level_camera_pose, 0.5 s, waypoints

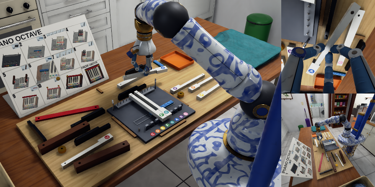R 3 669 1071, -1 100 -1, -38 0 92, 11, tips 0 -16 147, 9 8 145, -9 8 145. Base. Camera 765, -1 59 81, 100 2 0
R501667518499600499462500592011t500500500i500500500m500500500 B500500500

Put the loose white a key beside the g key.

R508662495496600495539506592000t500508497i496495497m504495497
